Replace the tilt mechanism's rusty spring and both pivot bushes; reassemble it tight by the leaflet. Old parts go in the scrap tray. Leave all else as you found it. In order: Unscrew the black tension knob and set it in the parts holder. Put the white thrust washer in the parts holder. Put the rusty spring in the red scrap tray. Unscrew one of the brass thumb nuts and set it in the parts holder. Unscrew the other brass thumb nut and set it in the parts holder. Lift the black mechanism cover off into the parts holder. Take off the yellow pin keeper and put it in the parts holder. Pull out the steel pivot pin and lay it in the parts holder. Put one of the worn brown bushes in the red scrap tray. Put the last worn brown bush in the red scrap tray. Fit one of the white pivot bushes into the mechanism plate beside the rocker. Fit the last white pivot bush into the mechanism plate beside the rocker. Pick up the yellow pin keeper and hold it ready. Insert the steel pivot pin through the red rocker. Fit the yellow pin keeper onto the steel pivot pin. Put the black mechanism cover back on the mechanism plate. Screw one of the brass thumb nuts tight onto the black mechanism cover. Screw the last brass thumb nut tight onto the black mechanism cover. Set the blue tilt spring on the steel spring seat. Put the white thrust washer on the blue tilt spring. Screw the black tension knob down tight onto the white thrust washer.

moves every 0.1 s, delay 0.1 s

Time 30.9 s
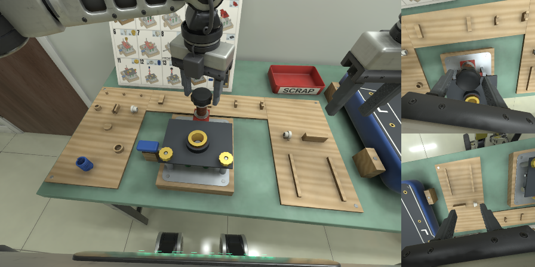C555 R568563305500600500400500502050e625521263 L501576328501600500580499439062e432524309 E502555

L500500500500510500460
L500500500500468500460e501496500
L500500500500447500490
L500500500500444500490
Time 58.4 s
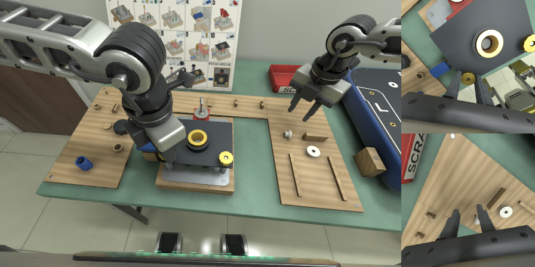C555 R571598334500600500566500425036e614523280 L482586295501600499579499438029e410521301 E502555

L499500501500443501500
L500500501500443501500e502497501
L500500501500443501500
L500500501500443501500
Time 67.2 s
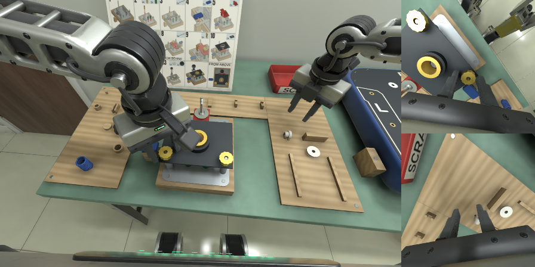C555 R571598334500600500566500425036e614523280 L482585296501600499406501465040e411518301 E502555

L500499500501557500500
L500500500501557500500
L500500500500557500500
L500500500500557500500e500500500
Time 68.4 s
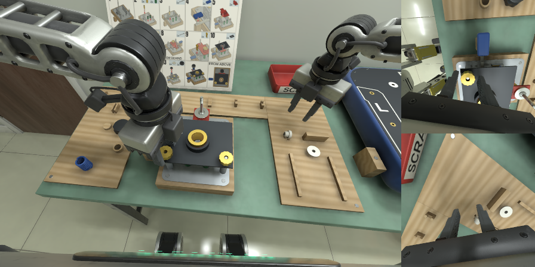C555 R571598334500600500566500425036e614523280 L482585295501600499555500583040e411520301 E502555

L500500500500557500500e501500501
L500500500500556500500
L500501500500556499500
L500501500500557499500
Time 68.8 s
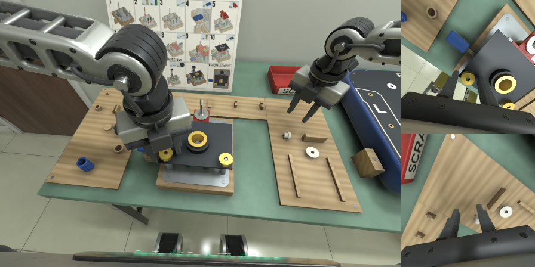C555 R571600334500600500566500425036e614524281 L482586295501600499599499515040e410522301 E502555

L500499500500557500500e500499500
L500499500501557500500
L500500500501557500500
L500500500500557500500
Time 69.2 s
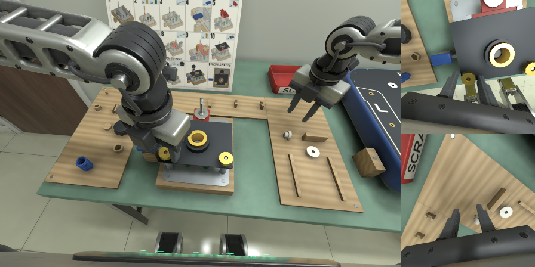C555 R571599334500600500566500425036e614523280 L482585295501600500577499436040e410522301 E502555

L500500500500549500460e500499500
L500500500500510500500
L500500500500468500500
L499500501500447500500
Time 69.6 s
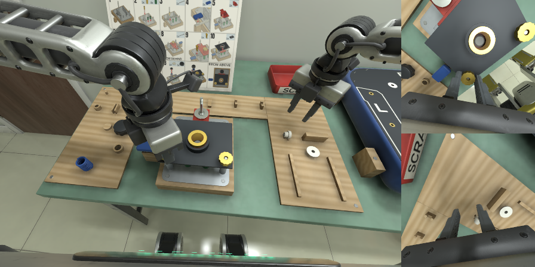C555 R571599334500600500566500425036e614523280 L482585295501600500564499423028e410522301 E502555

L499500501500443501500e500496500
L499500501500443501500
L500500501500443500500
L500500501500443500500
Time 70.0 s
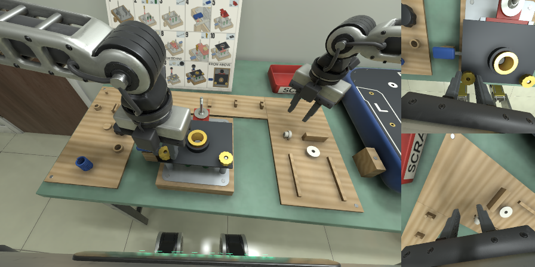C555 R571598334500600500566500425036e614523280 L482585295501600500600499496028e410521301 E502555

L500500501500443500500e500497500
L500500501499443500500
L500500501499443500500
L500500501500443501500
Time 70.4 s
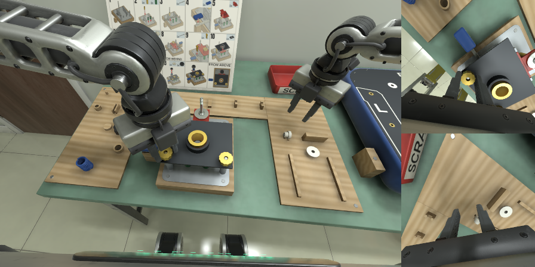C555 R571599334500600500566500425036e614523281 L482585295501600500570499572028e410521301 E502555

L500500501500443501500e500495500
L500500501499443500500
L500500501499442500500
L500500501500442500500
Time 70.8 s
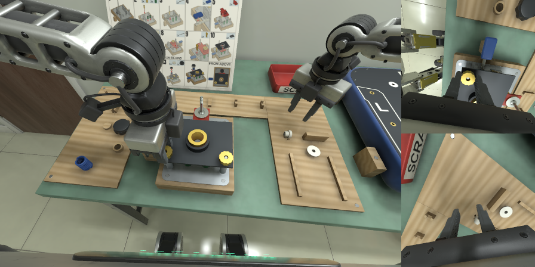C555 R571598334500600500566500425036e614523280 L482585295501600500493500600028e411519301 E502555

L500500501500443500500
L500500501499443500500e501496500
L500500501499443500500
L500500501500443500500
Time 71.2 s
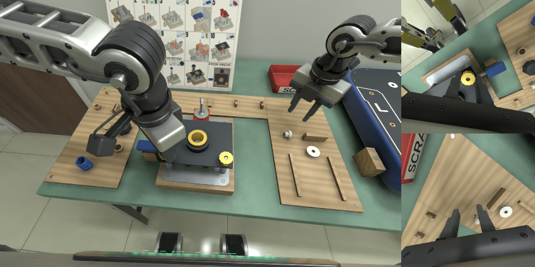C555 R571599334500600500566500425036e614523281 L482585295501600500421501562028e411519301 E502555

L500500501500443500500
L500500501500443500500
L500500501500443500500e499495499
L500500501500443500500
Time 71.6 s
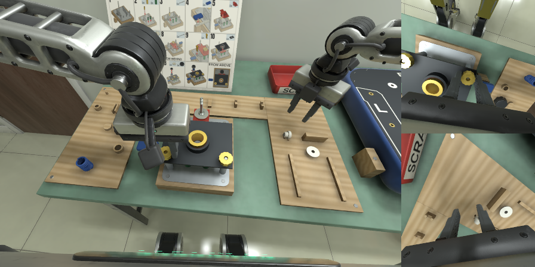C555 R571599334500600500566500425036e614523281 L482585295501600500402501483028e411518301 E502555

L500500501500443500500
L499500501500443500500
L499500501499447500500
L499500501499466500500
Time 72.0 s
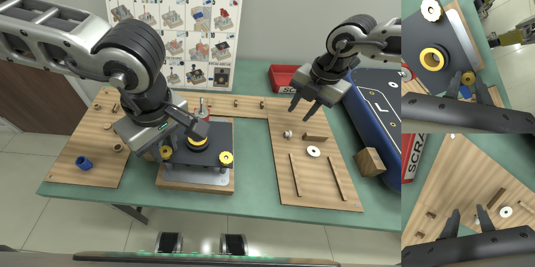C555 R571598334500600500566500425036e614523280 L482585295501600500445501416028e411517301 E502555

hold
L499500501500498501500
hold
hold
L499500501500523501512e501498501
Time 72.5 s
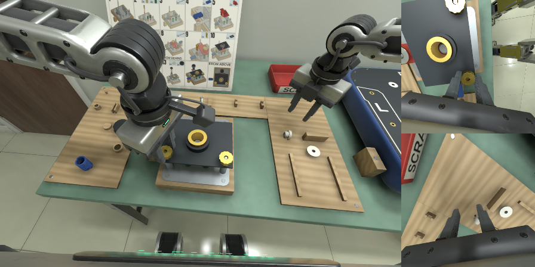C555 R571598334500600500566500425036e614523280 L482585295501600500455500411028e411517301 E502555

L499500501500547501500
L500500500500557500500
L501500500500557500500e499500500
L500500500500557500500
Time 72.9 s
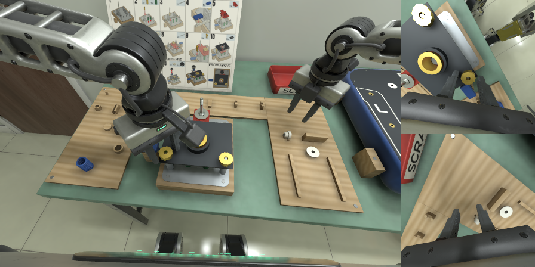C555 R571599334500600500566500425036e614524280 L482585295501600500411500455040e411518301 E502555

L500500500500557500500
L500500500500557499500
L500500500500557499500e500501500
L500500500500557500500
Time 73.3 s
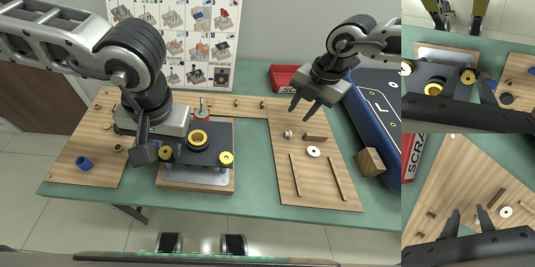C555 R571598334500600500566500425036e614523280 L482585296501600499407501537040e411519301 E502555

L500500500501556500500
L500500500500556500500
L500500500500557500500e500500500
L500500500500557499500
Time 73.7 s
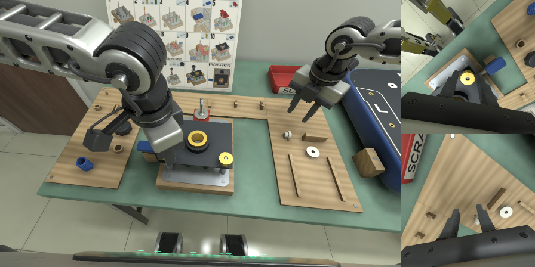C555 R571599334500600500566500425036e614523280 L482585296500600499465501594040e411520301 E502555

L500500500500557499500
L500500500500557500500
L500500500501557500500e500498500
L500500500500556500500
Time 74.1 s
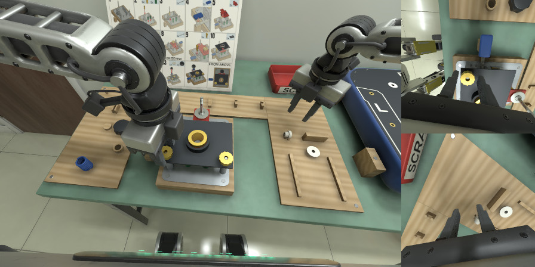C555 R571598334500600500566500425036e614523280 L482585296501600500547500589040e411520301 E502555

L500500500500556500500
L500500500500557500500
L500500500500557500500
L500500500500557500500e499499500
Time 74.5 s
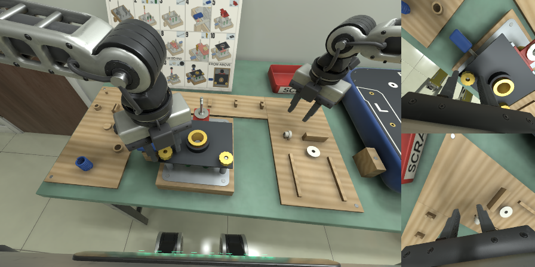C555 R571598334500600500566500425036e614523280 L482585296500600500597500525040e411521301 E502555

L500500500500557500500
L500500500500557500500
L500500500500557500500
L500500500500556500500e498499500
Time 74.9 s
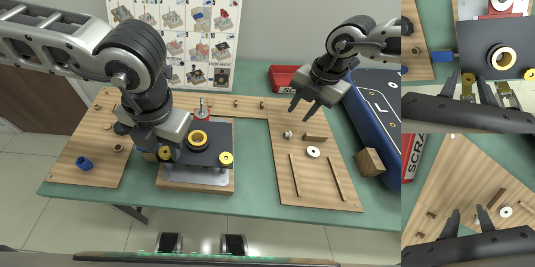C555 R571598334500600500566500425036e614523280 L482585296500600500583500444040e411522301 E502555

L500500500500549500460
L500500500500511500500
L499500501500470500500
L499500501500450500500
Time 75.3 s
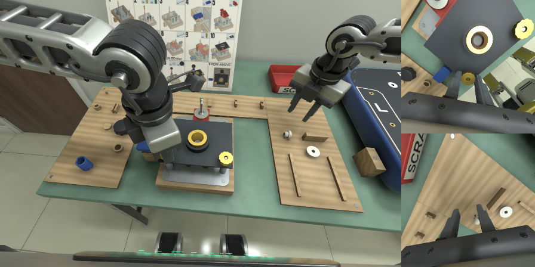C555 R571598334500600500566500425036e614523280 L482585295501600499556499417028e410522301 E502555

L499500501500446500500e499497499
L499500501500445500500
L499500501500444501500
L499500501500444501500
